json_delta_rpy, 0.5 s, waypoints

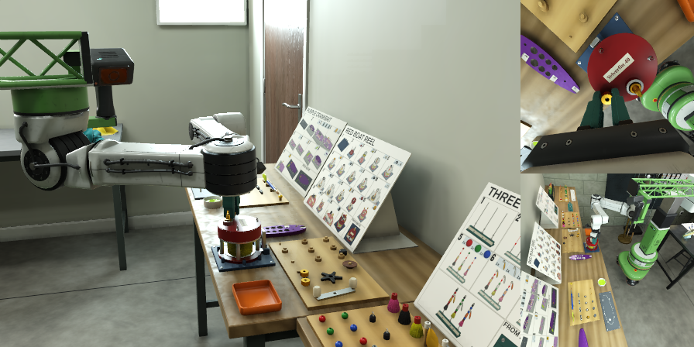R 731 108 112, 0 0 -100, -67 -74 0, 19. Base. Camera 372 -1070 564, 34 90 -27, 94 -35 -1

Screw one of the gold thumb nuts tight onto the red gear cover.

{"arm": {"position": {"x": 0.2, "y": 0.0, "z": -0.4}, "rotation": {"roll": 0.0, "pitch": 0.0, "yaw": -65.3}, "grip": 0.00}}
